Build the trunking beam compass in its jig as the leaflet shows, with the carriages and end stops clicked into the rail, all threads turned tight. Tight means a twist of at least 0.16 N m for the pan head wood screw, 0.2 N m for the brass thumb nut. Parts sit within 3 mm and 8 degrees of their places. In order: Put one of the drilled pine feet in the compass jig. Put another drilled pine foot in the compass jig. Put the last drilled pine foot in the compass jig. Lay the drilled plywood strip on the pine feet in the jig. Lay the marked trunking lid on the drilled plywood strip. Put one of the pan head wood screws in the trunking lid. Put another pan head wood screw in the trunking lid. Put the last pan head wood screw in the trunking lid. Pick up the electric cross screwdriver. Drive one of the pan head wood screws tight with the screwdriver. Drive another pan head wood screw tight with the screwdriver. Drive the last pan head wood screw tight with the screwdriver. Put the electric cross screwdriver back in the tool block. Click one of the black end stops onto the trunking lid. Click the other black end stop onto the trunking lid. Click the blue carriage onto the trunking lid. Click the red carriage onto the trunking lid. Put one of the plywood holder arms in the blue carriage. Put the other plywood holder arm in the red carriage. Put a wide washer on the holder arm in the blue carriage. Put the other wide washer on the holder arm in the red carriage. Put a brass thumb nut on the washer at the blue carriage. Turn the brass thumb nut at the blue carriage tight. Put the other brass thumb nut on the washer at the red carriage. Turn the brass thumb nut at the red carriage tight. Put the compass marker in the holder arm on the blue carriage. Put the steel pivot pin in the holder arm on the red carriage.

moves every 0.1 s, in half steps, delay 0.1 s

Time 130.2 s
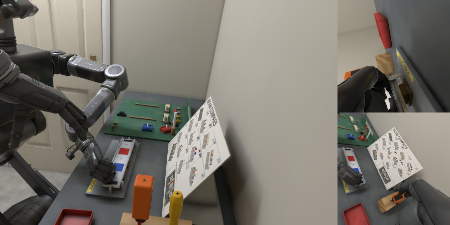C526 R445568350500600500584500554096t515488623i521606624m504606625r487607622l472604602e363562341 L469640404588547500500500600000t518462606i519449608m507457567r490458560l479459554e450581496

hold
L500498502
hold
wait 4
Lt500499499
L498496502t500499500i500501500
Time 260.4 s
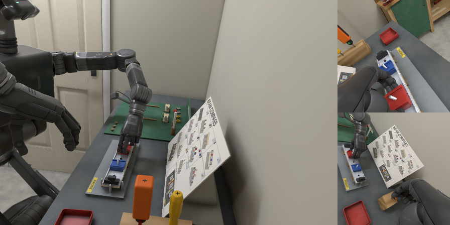C526 R444572348500600500585500553064t514507624i521586626m504587626r487587622l473589609e361566340 L470635442489599502507498600038t515480624i523428626m506428625r490457556l478458551e454570537

L496502502500500486500
L494504502500500486500
L494508504e498490502
L496512504e500496496
L498514504
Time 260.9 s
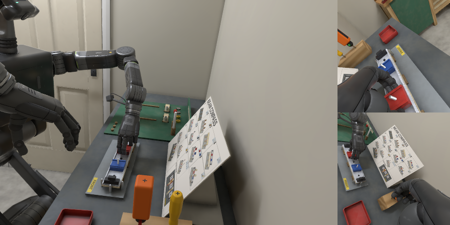C526 R444572348500600500585500553064t514507624i521586626m504587626r487587622l473589609e361565340 L469636442499600502507498600038t515481624i523428625m506428625r490457556l478458551e453568537

L498520504500500500500
L498526504
L498530504
hold
L498524506
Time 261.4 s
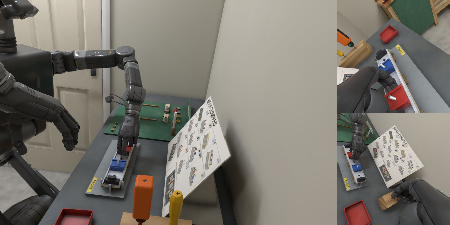C526 R443572348500600500585500553064t514507624i521586626m504587626r487587622l473589609e361565340 L469637442500600501506499600038t515481624i523429625m505429624r490457556l478458551e453568537

L498508506
L498492506
L498490504
L498490504
hold
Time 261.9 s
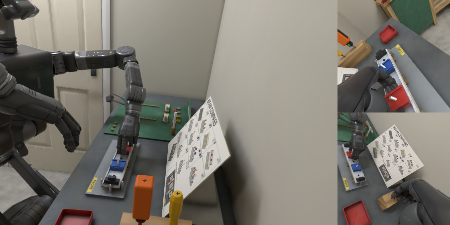C526 R444572348500600500585500553064t514507624i521586626m504587626r487587622l473589609e361565340 L469636442499600502507498600038t515481624i523428625m505428625r490457556l478458551e453568537

hold
hold
hold
L500498504t502473493i499514497m500513496
L500500504t500491499i500505499m500505499
L500502504t500501500i500499500m500499500
